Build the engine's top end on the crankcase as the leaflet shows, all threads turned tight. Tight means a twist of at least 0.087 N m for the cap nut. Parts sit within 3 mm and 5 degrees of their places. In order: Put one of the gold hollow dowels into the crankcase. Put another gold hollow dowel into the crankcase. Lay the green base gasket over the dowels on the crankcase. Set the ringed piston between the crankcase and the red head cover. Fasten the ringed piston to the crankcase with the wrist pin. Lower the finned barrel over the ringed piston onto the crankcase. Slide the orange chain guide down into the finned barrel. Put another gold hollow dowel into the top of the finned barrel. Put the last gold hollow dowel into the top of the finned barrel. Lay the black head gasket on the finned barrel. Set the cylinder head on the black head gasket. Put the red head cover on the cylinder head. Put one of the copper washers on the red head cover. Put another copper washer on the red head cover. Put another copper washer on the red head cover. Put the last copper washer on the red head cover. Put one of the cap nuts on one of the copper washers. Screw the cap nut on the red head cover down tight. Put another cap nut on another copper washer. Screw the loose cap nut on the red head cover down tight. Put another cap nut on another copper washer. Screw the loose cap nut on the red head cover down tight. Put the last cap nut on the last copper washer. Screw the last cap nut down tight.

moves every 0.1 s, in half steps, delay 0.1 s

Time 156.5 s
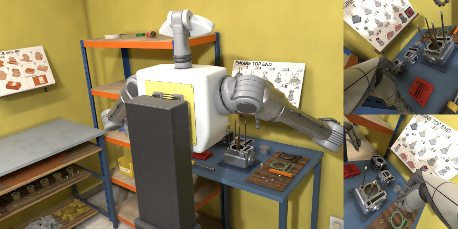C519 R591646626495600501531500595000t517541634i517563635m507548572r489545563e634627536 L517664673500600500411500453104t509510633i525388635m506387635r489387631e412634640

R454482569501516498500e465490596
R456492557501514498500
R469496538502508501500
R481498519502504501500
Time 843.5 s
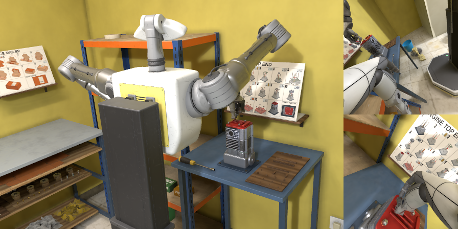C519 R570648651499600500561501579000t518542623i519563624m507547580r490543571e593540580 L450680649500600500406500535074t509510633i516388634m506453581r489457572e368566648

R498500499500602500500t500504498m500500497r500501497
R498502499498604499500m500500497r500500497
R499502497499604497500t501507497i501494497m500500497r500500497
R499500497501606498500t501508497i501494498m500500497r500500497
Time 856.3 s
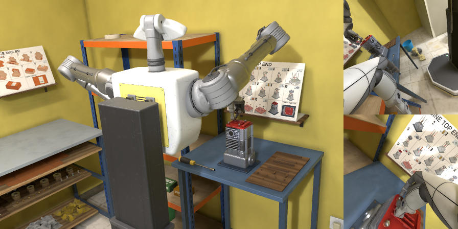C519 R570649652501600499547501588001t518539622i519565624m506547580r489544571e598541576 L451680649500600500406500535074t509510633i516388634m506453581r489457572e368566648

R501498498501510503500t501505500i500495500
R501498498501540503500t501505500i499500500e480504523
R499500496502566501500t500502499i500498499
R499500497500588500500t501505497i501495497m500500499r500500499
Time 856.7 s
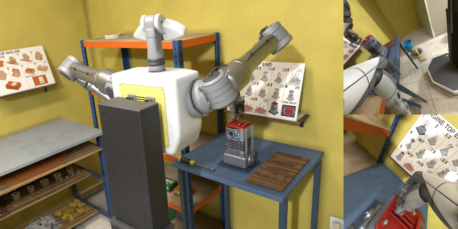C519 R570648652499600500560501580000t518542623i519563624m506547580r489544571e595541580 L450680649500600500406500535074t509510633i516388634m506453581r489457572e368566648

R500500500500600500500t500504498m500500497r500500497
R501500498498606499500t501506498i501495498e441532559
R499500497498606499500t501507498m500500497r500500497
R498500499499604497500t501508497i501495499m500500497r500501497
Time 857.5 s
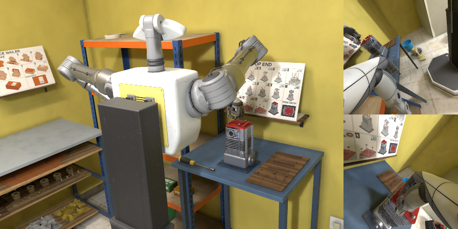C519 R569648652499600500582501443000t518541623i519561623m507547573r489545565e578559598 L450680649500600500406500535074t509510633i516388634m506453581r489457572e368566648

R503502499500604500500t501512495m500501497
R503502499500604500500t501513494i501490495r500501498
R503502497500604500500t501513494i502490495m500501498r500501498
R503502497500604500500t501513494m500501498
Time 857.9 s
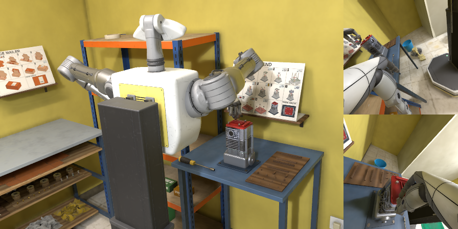C519 R569648652500600500518500402000t518542623i519561623m507548570r489546562e578573599 L450680649500600500406500535074t509510633i516388634m506453581r489457572e368566648

R503502497502604501500t501513494
R503502497502604501500t501513494
R504502495500604500500t501513494
R504502495500604500500t501513494r500500499e569510449
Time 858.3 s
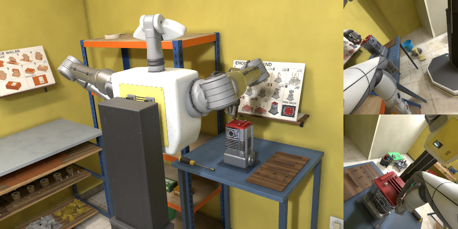C519 R569648653501600501444501417000t518542623i519561623m507549568r489547561e588580593 L450680649500600500406500535074t509510633i516388634m506453581r489457572e368566648

R504502495501606503500t501513494
R504502493501606503500t501513494
R504502493501604503500t501513494
R504502493501604503500t501513494
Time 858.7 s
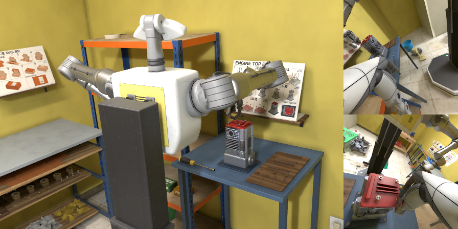C519 R570648653502600500402502481000t518542622i519561623m507549568r489546560e606578577 L450680649500600500406500535074t509510633i516388634m506453581r489457572e368566648

R502502492501606503500t501513495
R502502492501606503500t501513495
R502502492501594503500t501513495
R500502494501576503500t501513495
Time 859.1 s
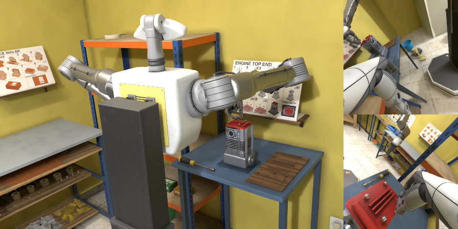C519 R570648653502600499413502549000t518542622i519561623m507549568r489546560e615573565 L451680649500600500406500535074t509510633i516388634m506453581r489457572e368566648

R500500494501556503500t500506498i501494498
R500500494501534503500t500499500i500499500
R499502496501516503500i500501500
hold
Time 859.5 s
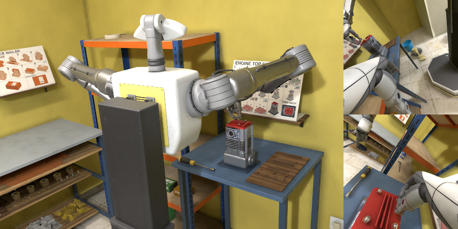C519 R570648652500600500442501581000t518542623i519561624m507549568r489546560e616562561 L450680649500600500406500535074t509510633i516388634m506453581r489457572e368566648

Rt500499500i500502500
Rt500498500i500502500
R501498496t499495500i499505500
hold
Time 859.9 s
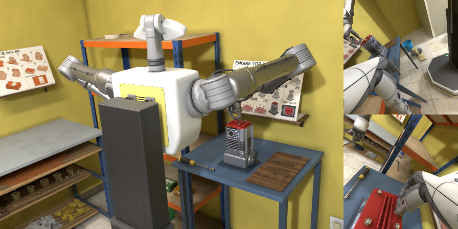C519 R570649652500600500443500582000t518540622i519564624m507549568r489546560e616562561 L451680649500600500406500535074t509510633i516388634m506453581r489457572e368566648

R501498498500486500500m500500501r500499501
R499498497500462500500t500498500i500499500m500499506r500498505
R499500497498434499500i500499500r500499507
R501498498500412500500m500500506r500500507
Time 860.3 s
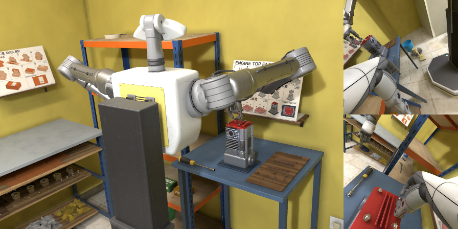C519 R570649652500600500432500573006t517536622i518567624m507548570r489545561e617567561 L450680649500600500406500535074t509510633i516388634m506453581r489457572e368566648

R500498500500400500500m500501504r500499506
R498498499500396500500m500500502r500498504
R496498499498396499500m500500502r500499503
R496496499498396499500m500500502
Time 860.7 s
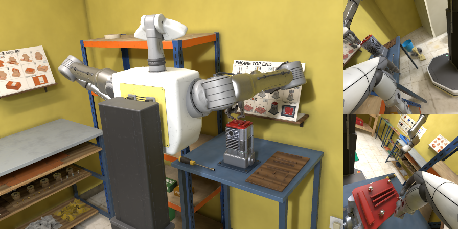C519 R570649653500600501400500500006t517535622i518567624m507548576r489543570e606580576 L451680649500600500406500535074t509510633i516388634m506453581r489457572e368566648

R497496497499396497500m500500502r500500501
R497498495499396497500m500500502
R497498495499396496500m500500502
R497496495499396496500m500500502
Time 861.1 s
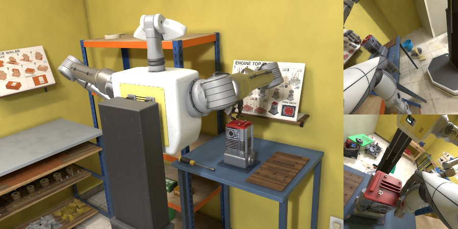C519 R570649653499600501430500429006t517535622i518567624m507548578r489543571e589580592 L450680649500600500406500535074t509510633i516388634m506453581r489457572e368566648

R497496495499396496500m500499502
R499496496499396496500
R499496496499396496500e457450522
R500496494499394496500
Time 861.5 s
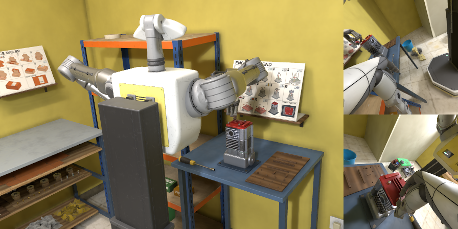C519 R569649652498600501501501400005t517535622i518567624m507547580r489543571e579572599 L450680649500600500406500535074t509510633i516388634m506453581r489457572e368566648

R502496494499394496500
R502498494501396498500
R502496494501396498500
R503496497501398498500
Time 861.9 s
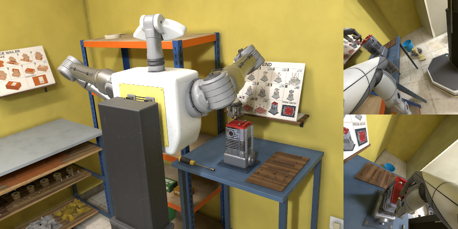C519 R569649652499600500573501431005t517535622i518567624m507547580r489543571e579559597 L450680649500600500406500535074t509510633i516388634m506453581r489457572e368566648

R503496497501398498500
R501496496500396500500
R501498496502396501500
R502498494502398501500
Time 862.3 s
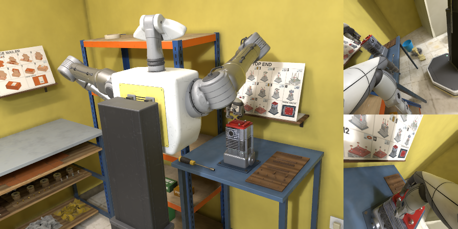C519 R570649652500600499600500504005t517535622i518567624m507547580r489543571e585548590 L450680649500600500406500535074t509510633i516388634m506453581r489457572e368566648

R502498494502398501500
R501498496501398503500e551476447
R501498496501408503500t501504500i501497500
R503498497502424501500t501505500i501495500
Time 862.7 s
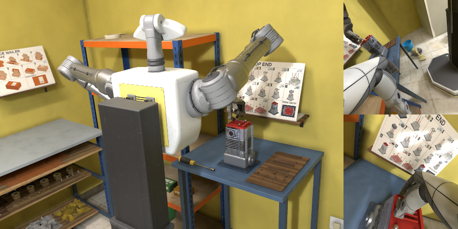C519 R570649652500600499568501573005t517535622i518567624m507547580r489543571e596542579 L450680649500600500406500535074t509510633i516388634m506453581r489457572e368566648

R503498499502450501500t501505500
R501498498501478503500t501505500i500495500
R501500496501510503500t501505500i499500500
R499500496501540503500t501505500
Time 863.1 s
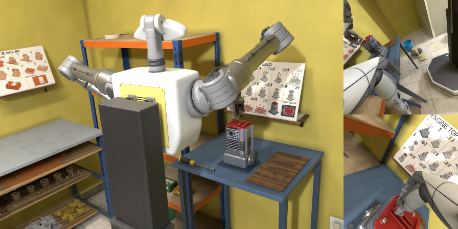C519 R570649652500600499543501590000t518541622i519562624m507547580r489543571e599542576 L451680649500600500406500535074t509510633i516388634m506453581r489457572e368566648

R499500497500566500500t500502499i500496498e464508541
R499500497500588500500t500504498i501493497m500500497r500500498
R498500499500600500500t500504498r500500497
R498500499498604499500t500505498m500500497r500500497
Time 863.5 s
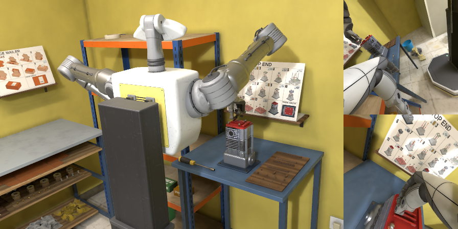C519 R570648651499600500584501555000t518542623i519561623m507547579r489543570e590544585 L450680649500600500406500535074t509510633i516388634m506453581r489457572e368566648

R498500499498606499500t501507497i501494498m500500497r500500497
R498500499501606498500t501508497m500500497r500500497
R500500500501604498500t501509496i501493497m500500497
R500500500500604500500t501510496m500500497r500501498e463556536
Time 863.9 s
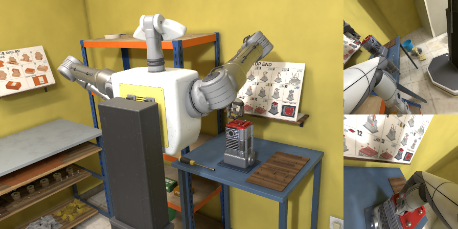C519 R569648652499600501598501479000t518541623i519561624m507547575r489543566e582554595 L450680649500600500406500535074t509510633i516388634m506453581r489457572e368566648

R500502500500604500500t501510496i502492496m500500497r500501498
R503502499500604500500t501511496i502491496m500500497r500501498
R503500499500604500500t501512495i502490495m500501497r500501497
R503502499500604500500t501513495
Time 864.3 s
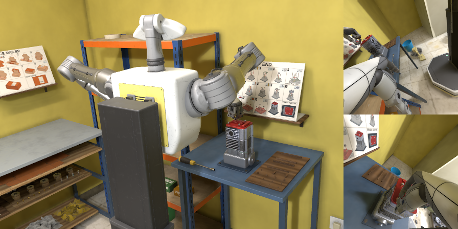C519 R569648652500600500555501416000t518541623i520561624m507547572r489545564e577567599 L450680649500600500406500535074t509510633i516388634m506453581r489457572e368566648

R504502499500604500500t501513494i501489494m500501498r500501498
R505502497500606500500t501513494i502489494m500501498r500501498
R505502497502606501500t501513494
R506502496502604501500t501513494
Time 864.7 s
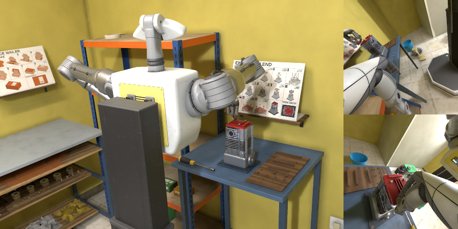C519 R569648653500600500479500402000t518541623i519561624m507548569r489546561e581578597 L450680649500600500406500535074t509510633i516388634m506453581r489457572e368566648

R506502496500604500500t501513494m500500499
R506502496500604500500t501513494
R506502494502604501500t501513494
R504502493501604503500t501513494e584500424
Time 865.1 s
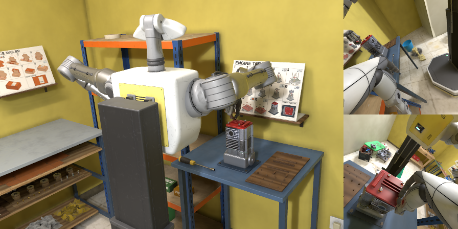C519 R569649653502600500416502445000t518541623i519561624m507549568r489546561e597581586 L450680649500600500406500535074t509510633i516388634m506453581r489457572e368566648

R504502493499604502500t501513494
R504500493499604502500t501514494
R505500491501606503500t501514494
R503500490501606503500t501514494
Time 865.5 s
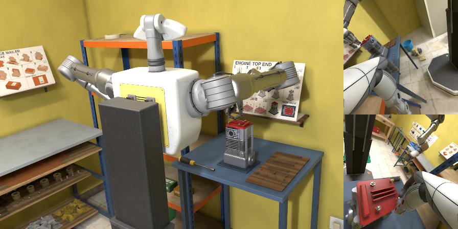C519 R570649653502600499402502520000t518541623i520561623m507549568r489546561e613577568 L451680649500600500406500535074t509510633i516388634m506453581r489457572e368566648

R503500490501596503500t501514494
R501500492503578503500t501514494
R500500494501556503500t501507497i501494497
R500500494501532503500t500499500i500499500
